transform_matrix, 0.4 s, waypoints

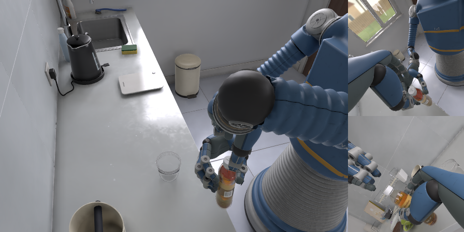R 698 204 1028, 25 97 0, 97 -25 0, 45, tips 26 40 197, 37 111 199, 8 111 199, -22 109 193. L 701 214 1179, 0 -1 -100, 45 89 -1, 72, tips 27 -26 198, 42 -124 199, 11 -124 199, -18 -65 106. Camera 972 590 1702, -20 -70 -69, -96 28 0
right matrix: 0.001 0.967 0.255 0.698 -0.001 -0.255 0.967 0.204 1.000 -0.001 0.001 1.028; gripper: 0.045; thumb: 0.026 0.040 0.197; index: 0.037 0.111 0.199; middle: 0.008 0.111 0.199; ring: -0.022 0.109 0.193
left matrix: -0.892 0.453 0.004 0.701 0.453 0.892 -0.013 0.214 -0.010 -0.010 -1.000 1.179; gripper: 0.072; thumb: 0.027 -0.026 0.198; index: 0.042 -0.124 0.199; middle: 0.011 -0.124 0.199; ring: -0.018 -0.065 0.106

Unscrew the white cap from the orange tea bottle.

right matrix: 0.000 0.967 0.253 0.697 -0.001 -0.253 0.967 0.205 1.000 0.000 0.001 1.029; gripper: 0.030; thumb: 0.030 0.079 0.184; index: 0.037 0.088 0.192; middle: 0.008 0.098 0.195; ring: -0.021 0.106 0.192
left matrix: -0.875 0.485 -0.002 0.700 0.485 0.875 0.002 0.210 0.003 0.000 -1.000 1.179; thumb: 0.027 -0.025 0.198; index: 0.041 -0.124 0.199
